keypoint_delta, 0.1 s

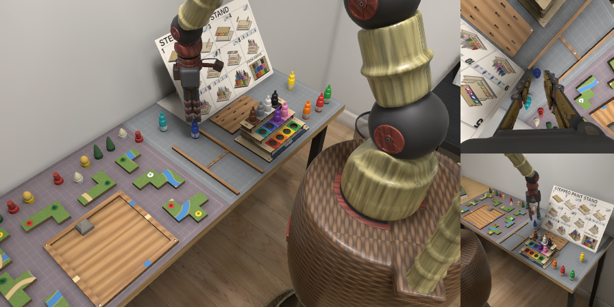R -110 814 963, 0 100 0, 4 0 -100, 31. Base. Camera 1722, 0 72 69, 100 0 0

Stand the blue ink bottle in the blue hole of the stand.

R500502500500501501500501501 B500500500
